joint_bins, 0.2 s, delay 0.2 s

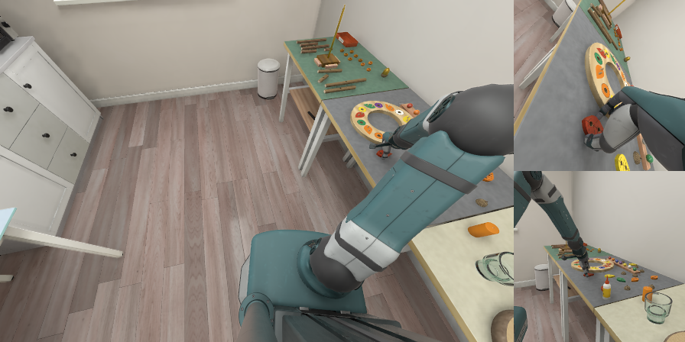R joints 36 27 111 1 -27, 528 -338 15, -7 -28 -96, 97 -26 1, 21, tips 15 21 124, 16 70 125, 6 45 63. Torso joints 470. Base. Camera 8 178 628, 53 4 -85, 7 -100 0

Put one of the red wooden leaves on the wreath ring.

127 127 134 117 110 15 128 127 128 127 131 129 128 128 128 128 128 128 128
